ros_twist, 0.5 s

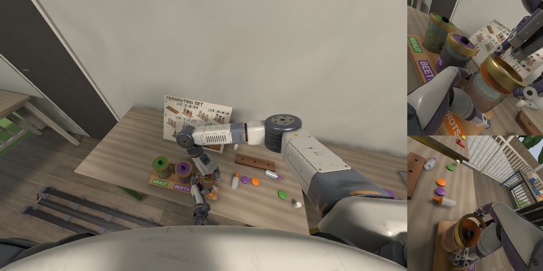R 387 -26 157, 0 0 -100, -67 -74 0, 82, tips 15 -2 125, 24 96 126, 6 95 125, -10 42 56, -22 42 51. L 380 -20 63, 75 -56 -34, -60 -80 0, 96, tips 15 11 123, 24 -105 125, 6 -105 125, -10 -40 66, -22 -40 59. Base. Head 0 52. Camera 125 -1 769, 62 0 -79, 0 -100 0

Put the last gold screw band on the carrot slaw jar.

right_twist: {linear: {x: 0.001, y: 0.001, z: -0.022}, angular: {x: 0.07, y: -0.10, z: 0.01}}
right_gripper: {position: 0.068}
right_thumb: {thumb_x: 0.000, thumb_y: 0.000, thumb_z: 0.000}
right_index: {index_x: 0.000, index_y: 0.000, index_z: 0.000}
right_middle: {middle_x: 0.000, middle_y: 0.000, middle_z: 0.000}
right_ring: {ring_x: 0.000, ring_y: 0.000, ring_z: 0.000}
right_little: {little_x: 0.000, little_y: 0.000, little_z: 0.000}
left_twist: {linear: {x: 0.000, y: 0.000, z: 0.000}, angular: {x: 0.00, y: 0.00, z: 0.00}}
left_gripper: {position: 0.096}
left_thumb: {thumb_x: 0.000, thumb_y: 0.000, thumb_z: 0.000}
left_index: {index_x: 0.000, index_y: 0.000, index_z: 0.000}
left_middle: {middle_x: 0.000, middle_y: 0.000, middle_z: 0.000}
left_ring: {ring_x: 0.000, ring_y: 0.000, ring_z: 0.000}
left_little: {little_x: 0.000, little_y: 0.000, little_z: 0.000}
cmd_vel: {linear: {x: 0.000, y: 0.000}, angular: {z: 0.000}}
head: {pan: 0.00, tilt: 0.00}
